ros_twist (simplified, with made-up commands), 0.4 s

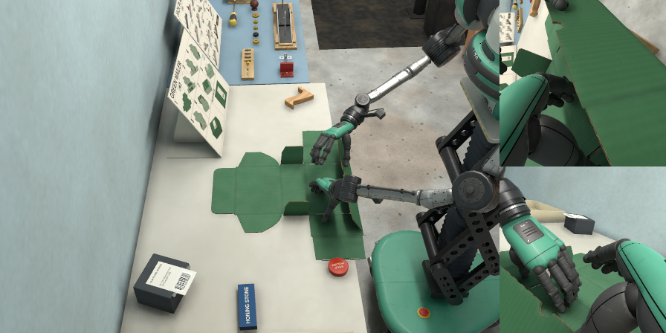R 438 -24 891, 16 63 -76, 79 38 48, 96, tips 14 -9 123, 21 106 124, 4 106 125, -13 107 122, -28 104 102. L 480 87 813, 36 -3 -93, 1 100 -2, 96, tips 15 14 122, 21 -108 123, 4 -106 125, -13 -107 122, -28 -104 102. Base. Camera 661 1236 2085, 2 -72 -69, -100 0 -4

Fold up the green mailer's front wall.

right_twist: {linear: {x: -0.154, y: -0.096, z: 0.021}, angular: {x: 0.09, y: -0.19, z: 0.15}}
right_gripper: {position: 0.096}
right_thumb: {thumb_x: 0.003, thumb_y: 0.000, thumb_z: 0.000}
right_index: {index_x: 0.000, index_y: 0.000, index_z: 0.000}
right_middle: {middle_x: 0.000, middle_y: 0.000, middle_z: 0.000}
right_ring: {ring_x: 0.000, ring_y: 0.000, ring_z: 0.000}
right_little: {little_x: 0.000, little_y: 0.000, little_z: 0.000}
left_twist: {linear: {x: 0.000, y: 0.000, z: 0.000}, angular: {x: 0.00, y: 0.00, z: 0.00}}
left_gripper: {position: 0.091}
left_thumb: {thumb_x: 0.000, thumb_y: -0.003, thumb_z: 0.000}
left_index: {index_x: 0.000, index_y: 0.016, index_z: 0.004}
left_middle: {middle_x: 0.000, middle_y: 0.000, middle_z: 0.000}
left_ring: {ring_x: 0.000, ring_y: 0.000, ring_z: 0.000}
left_little: {little_x: 0.000, little_y: 0.000, little_z: 0.000}
cmd_vel: {linear: {x: 0.000, y: 0.000}, angular: {z: 0.000}}
